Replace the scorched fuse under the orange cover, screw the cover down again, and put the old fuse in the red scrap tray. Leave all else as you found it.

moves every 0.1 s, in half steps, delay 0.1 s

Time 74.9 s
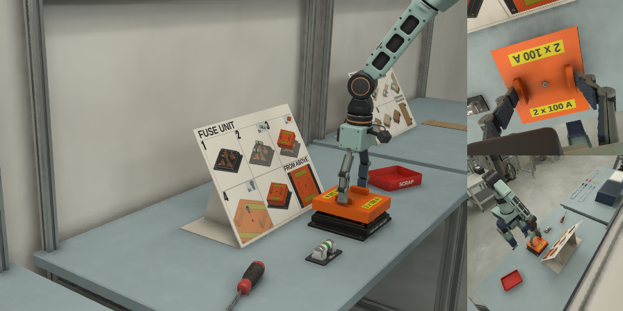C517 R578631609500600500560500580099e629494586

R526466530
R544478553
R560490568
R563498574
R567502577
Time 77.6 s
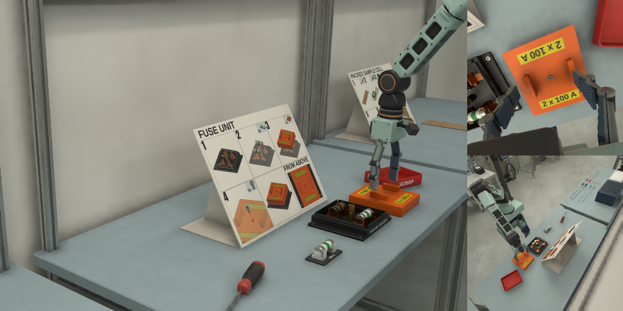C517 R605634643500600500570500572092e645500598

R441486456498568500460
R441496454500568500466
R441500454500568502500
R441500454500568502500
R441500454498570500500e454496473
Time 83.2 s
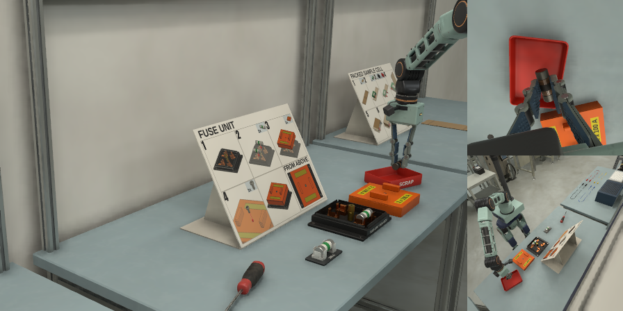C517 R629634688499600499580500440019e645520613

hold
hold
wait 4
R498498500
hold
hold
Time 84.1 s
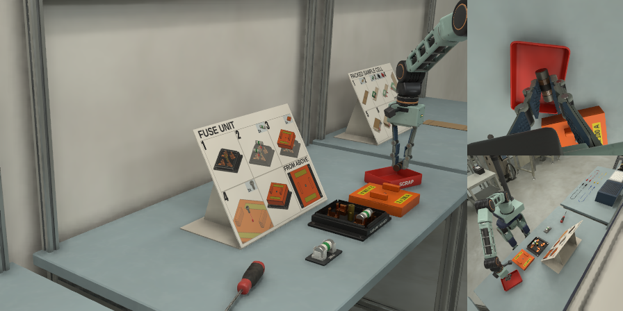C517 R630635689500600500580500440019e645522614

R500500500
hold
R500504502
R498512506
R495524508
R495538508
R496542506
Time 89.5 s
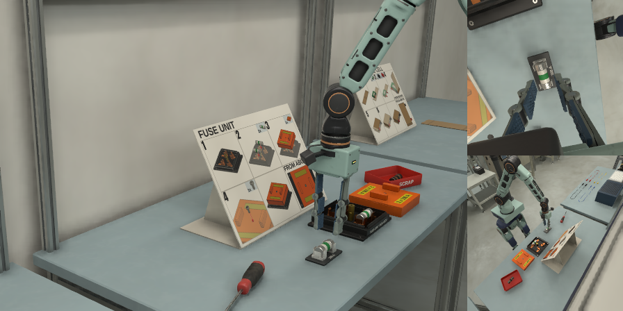C517 R555633558500600500579500439036e603489550

R498508502
R498516502500498500500
R496528502
R496538502
R498540502
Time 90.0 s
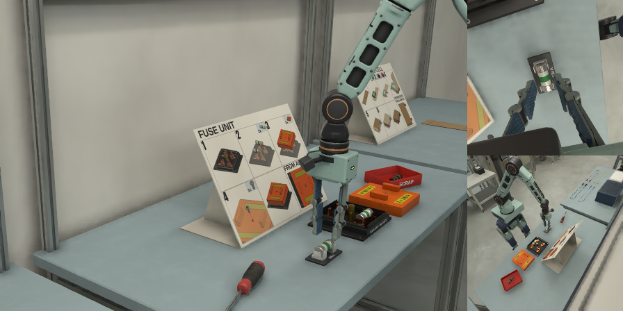C517 R555637558500600500580500440036e601491551

R500536502
R500528500
R500518500
hold
hold
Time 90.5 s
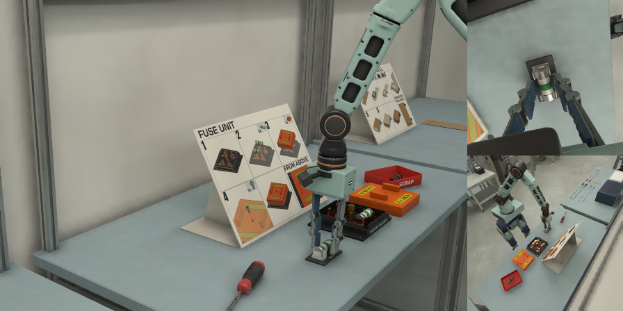C517 R555645559500600500580500440036e595497552

R500500500500500500464
hold
hold
hold
hold
hold
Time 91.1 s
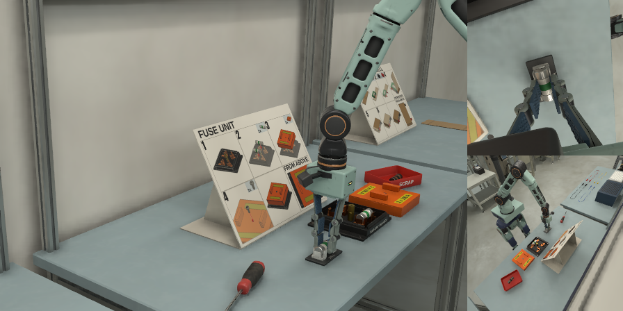C517 R555645559500600500580500440020e595497553

hold
hold
R500490500
R502480500
R504464506
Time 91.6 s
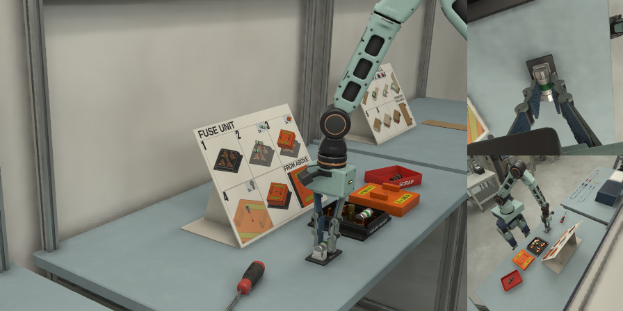C517 R554643559500600500580500440019e595496552

R505452518
R511446541
R520452565
R524470584500500498500
R528488594
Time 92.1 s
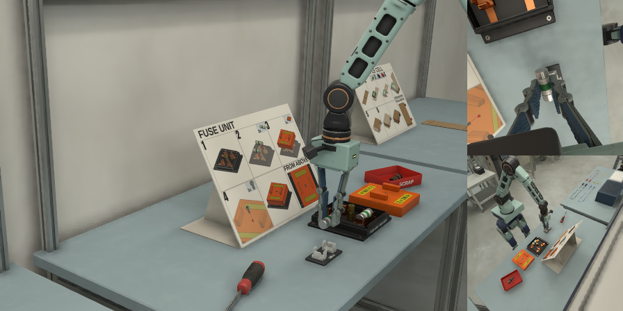C517 R558631570499600500580500440019e605489555

R529498598
R529500598
R531500600502498500500e523510552
R529500598
R528506594
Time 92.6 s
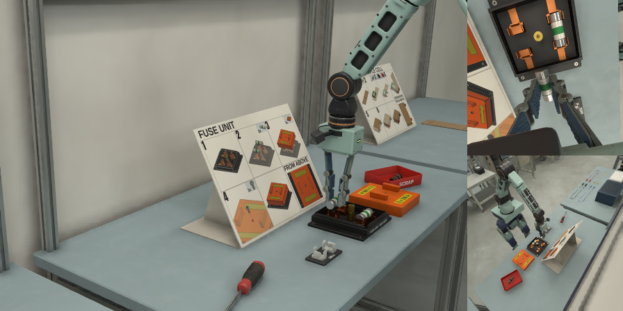C517 R566631597500600500580500441019e611491568

R524514584
R520520563
R511520539
R505512518
hold
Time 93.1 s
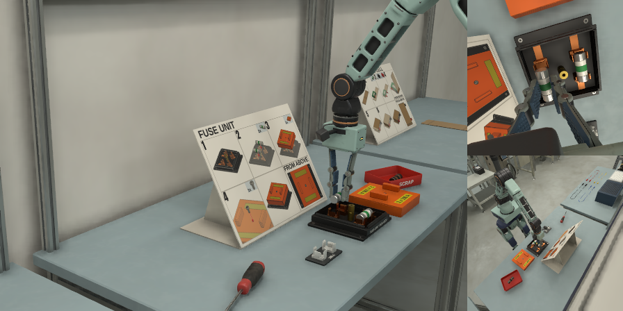C517 R571635614500600499580500441019e613496579

hold
hold
R500510500
R500522500
R500526500
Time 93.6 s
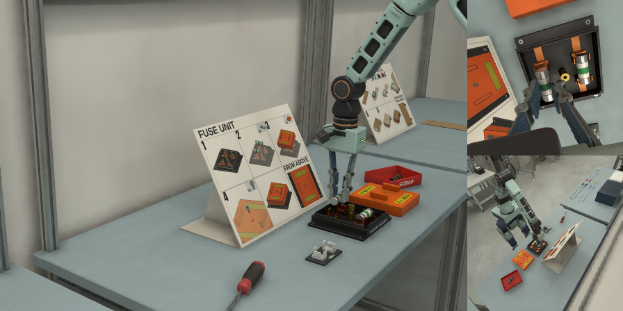C517 R571636614500600500580500441019e613497580

R500524500
R500520500
R500516500
R502516500
R502518500
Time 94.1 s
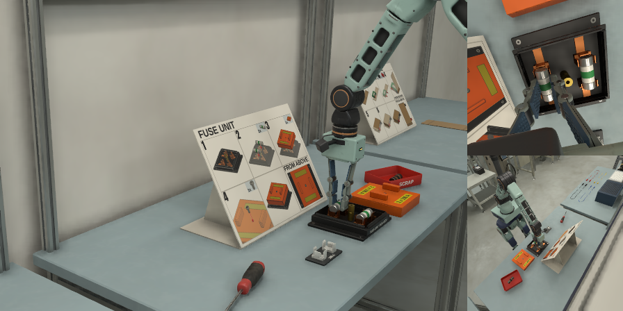C517 R571641614500600500581500441019e610500582

R502522500
R500520500
hold
hold
R500508498
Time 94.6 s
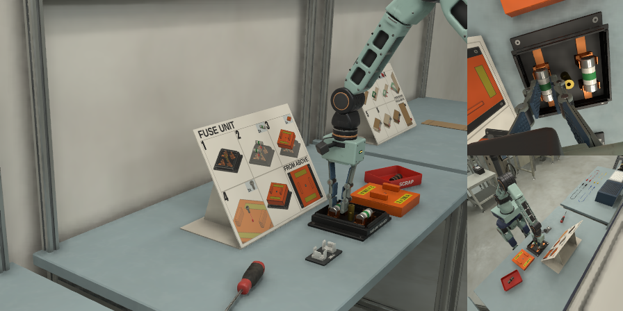C517 R571643614499600500581500441019e609501583

R500502498
R500496498
R500490500
hold
hold
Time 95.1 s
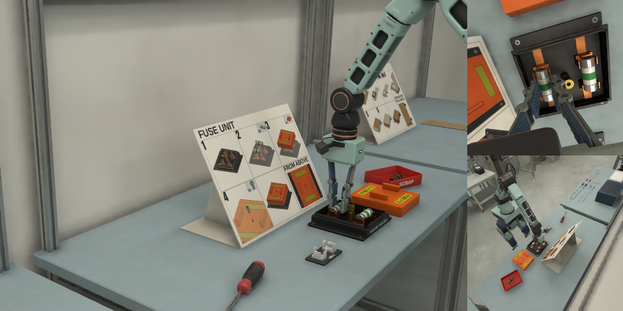C517 R571643614500600500580500441019e610501582

hold
R500494500
R500498498500500500510
R500500498500500500509
hold
hold
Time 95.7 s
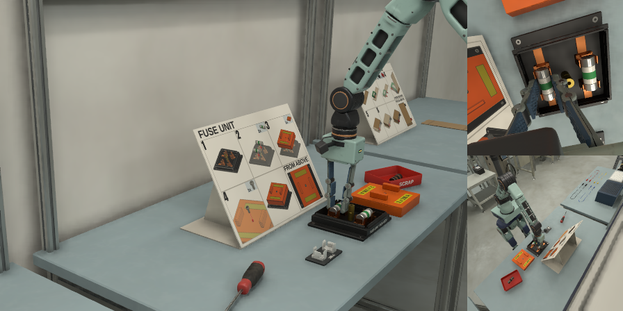C517 R570642615500600500581500441028e609501582

hold
hold
R502488500
R504472502500498500500
R513450509500486500500
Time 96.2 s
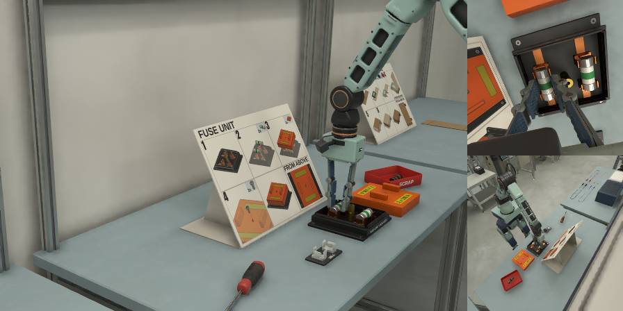C517 R571641615500600500581500441028e610500582

R525440518500470500540
R542448535500452500540e561474510
R553468544500438500540e564486524
R559486548500432500540e558496532
R559496548500430498540
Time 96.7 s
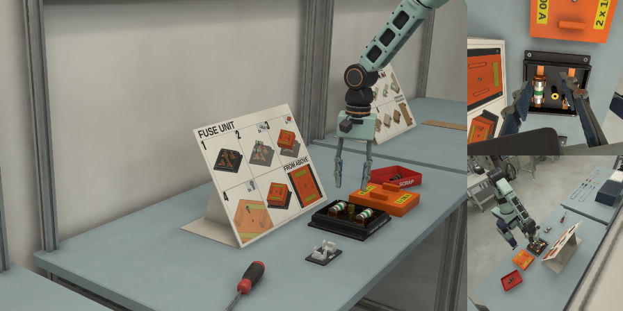C517 R581629623500600500598500478060e623493582

R559500548500428498540
R559500548500430500537
R559500548500430500500
R559502548500430498500
R559506546500430498500
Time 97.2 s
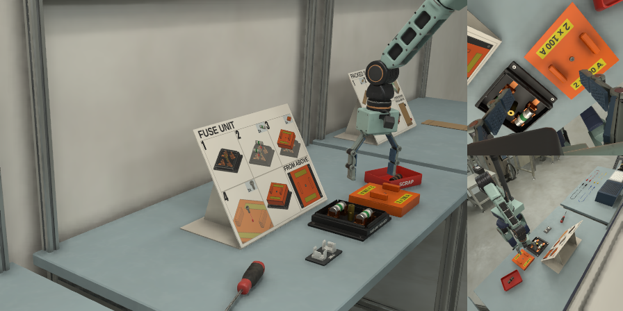C517 R597628636500600500590500545118e638495591

R555508544500436500500
R542510535500452500500
R527514522500468500500
R511510509502484500500
hold
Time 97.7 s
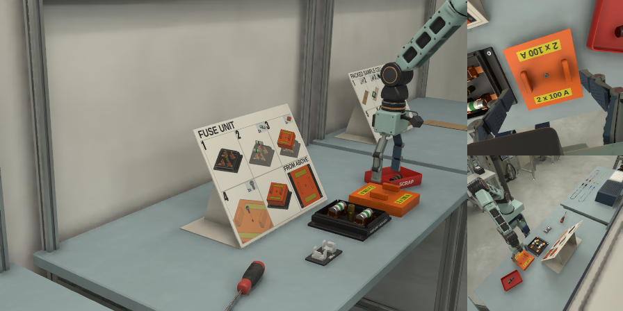C517 R608631645500600499560501580118e649499598

hold
R500500500
R500502500
R500510500
R500522500e501516514
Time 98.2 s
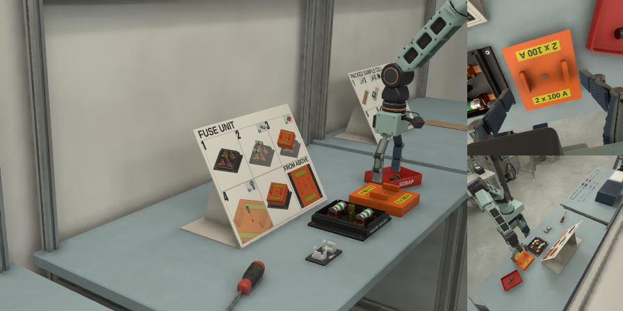C517 R609632645500600500560500580118e649499598

R500538500
R500546500500500500500
R500540498
R500526500
R500512500
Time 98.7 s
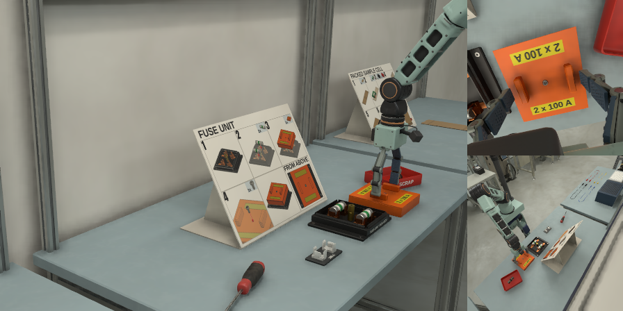C517 R609642645500600500560500580118e648505603

hold
R500500500
R502500500500500500460
R500500500500500500460
R500500500500500500460
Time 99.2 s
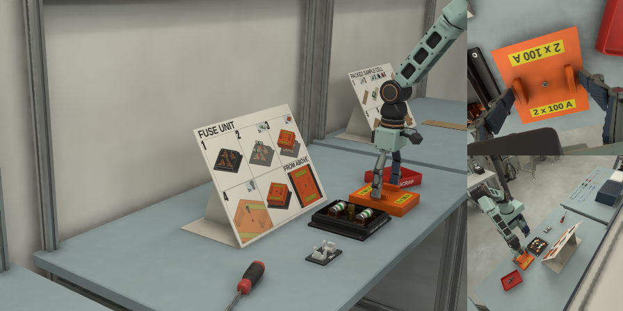C517 R609642645500600500560500580111e647506603

R500500500500500500460
R500500500500500500490
R500500500500500500490
R500500500500500500490
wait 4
R500488500
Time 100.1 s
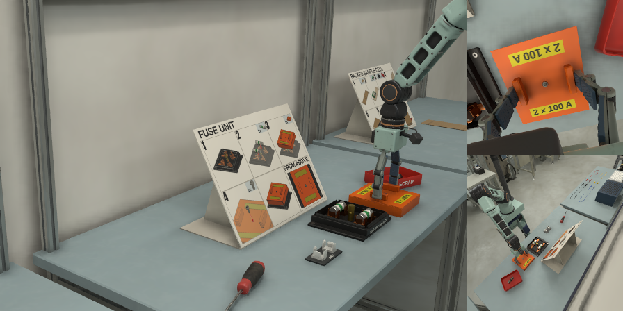C517 R609642645500600500560500580099e647505603

R500472500
R498452498
R494436494
R481436479
R467444460
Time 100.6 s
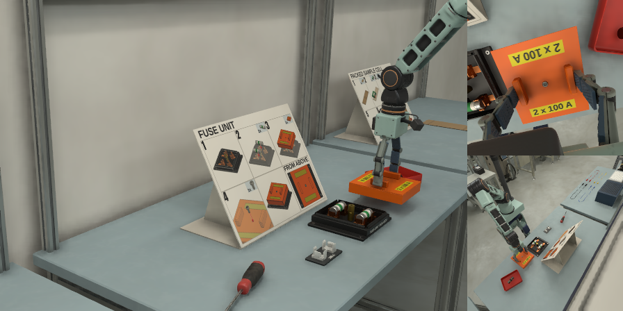C517 R608631644500600500560500580099e649500598

R450464440
R439484430
R435496425e465486478
R433500421e465490480
R431500421
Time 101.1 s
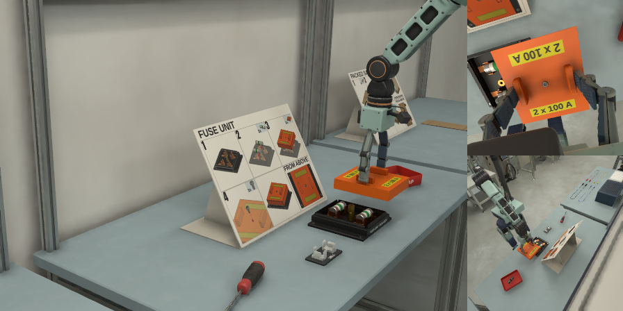C517 R593625626500600500560499580099e642492589

R435502423
R446512436
R461522455
R480528477
R493530489
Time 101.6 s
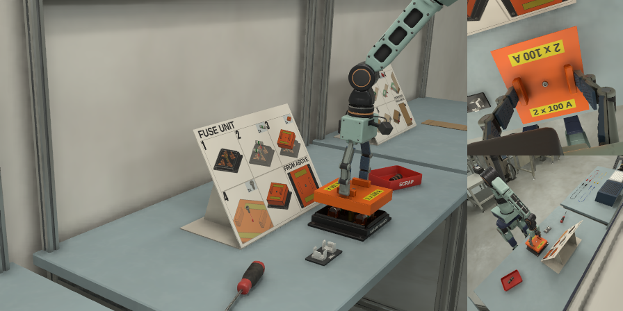C517 R579628610500600501560499580099e631491584

R500524498
R500514500
R500506500
hold
hold
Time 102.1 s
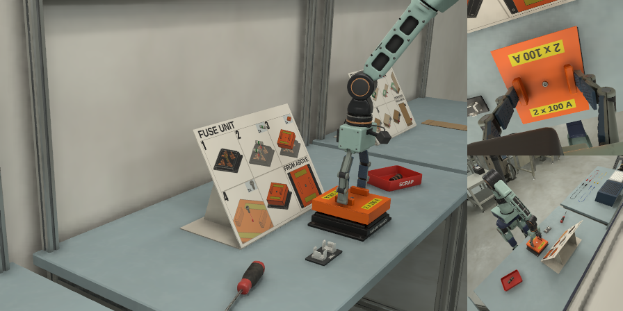C517 R578633609500600500560500580099e628494586

hold
R502500500
R502504500
R500508500
R500510500
R500512500
R500512500
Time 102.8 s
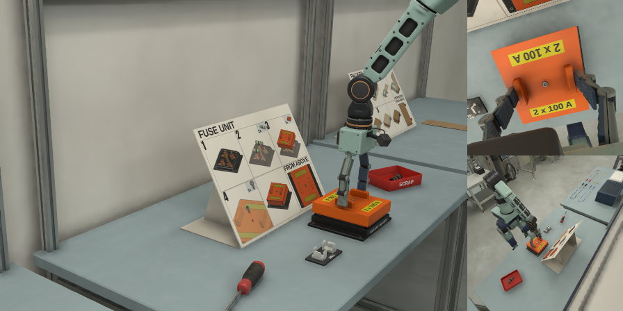C517 R579635609500600500560500580099e627495587

R498512500500498500519
R500508500
hold
hold
R500500500
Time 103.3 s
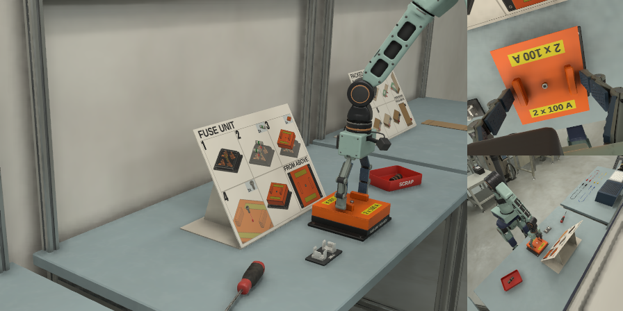C517 R579637609500600500559500581118e626496588

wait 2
R500486500
R496468496498502498460
R487452483494510494460
R474448468491518489460
R456462447483528483460e472510498
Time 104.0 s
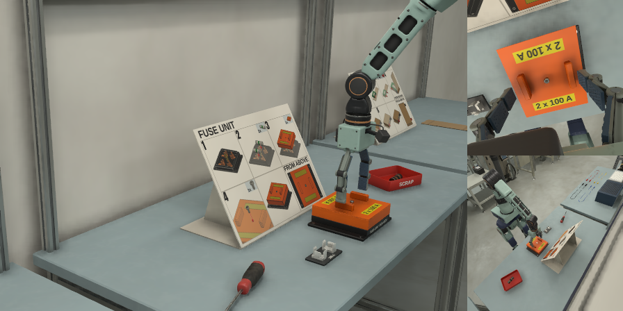C517 R577631607502600498562500579107e627493585

R441480430475538478463
R433496421472542476500
R431500417469542478500
R431502417467542482500
R431502417465544484500
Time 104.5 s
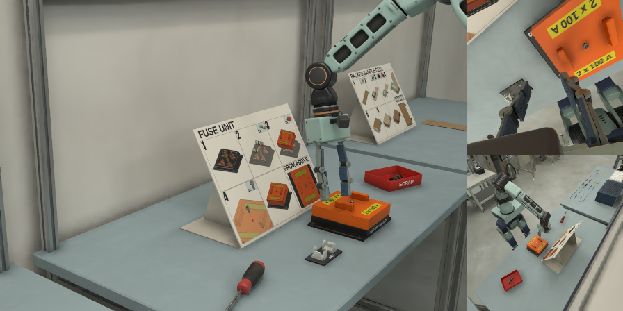C517 R562625589517595474585500553058e614501587

R431502419465544488500e466560530
R431500419464544492500e478556533
R431500419462544493500
R431500419462544497500
R429500419462544501500
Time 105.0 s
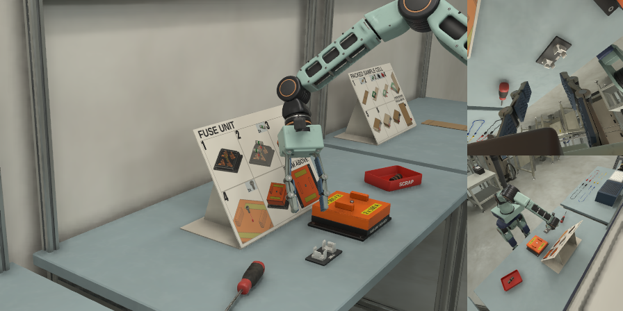C517 R543624566510578438599499515058e605517594

R429498419462544503500
R429502421463546508500
R433508425465544510500
R439524430467540510500
R446540442473534510500
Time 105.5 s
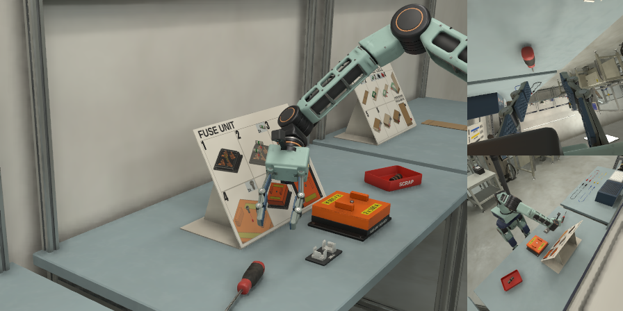C517 R524625543479552417597499475058e605530602

R459542455481528511500e517592539
R476532474489518507500e516570527
R491516489496510504500e507536513
Re506512506
R500502500500502502500
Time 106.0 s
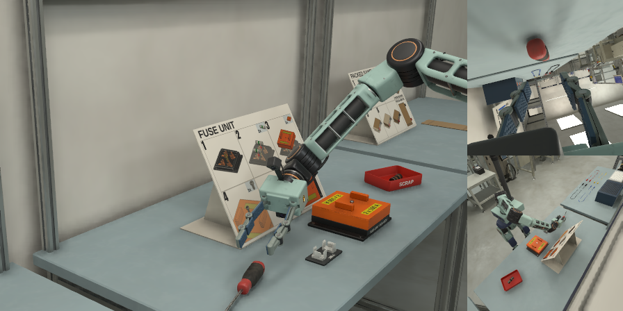C517 R514633533459536416590499456058e606549609

R502502500
hold
R500502500
R499510492500496500500
R495522482498494502500
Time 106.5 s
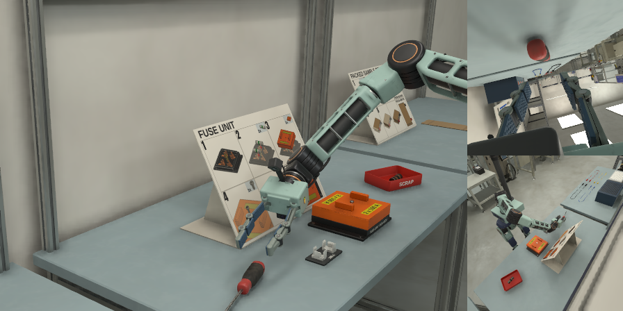C517 R514633533458535417589500455058e607550610

R494534474496492502500
R494542470496490502500
R496540478
R499536488498498502500
R502536496
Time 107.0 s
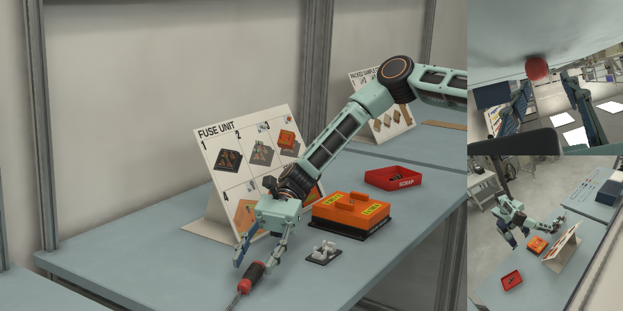C517 R513642526463533413592500461058e601560607

R500540500500500500500
R500534500
R500524502
R500520502502500500460
R500520500504500498460
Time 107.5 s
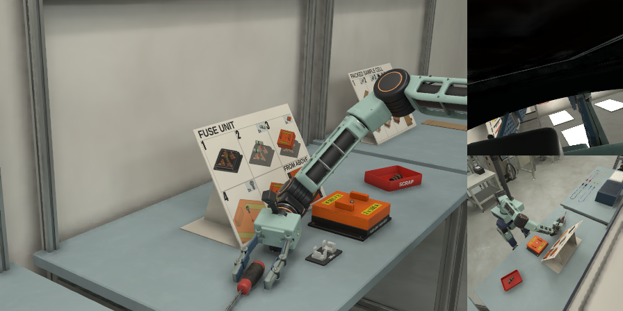C517 R513649526464530412592500462058e599567605

R500520500506502498490
R498520502506502500490
R496520504506502498490
R498520502506500498460
R498520502506502498490
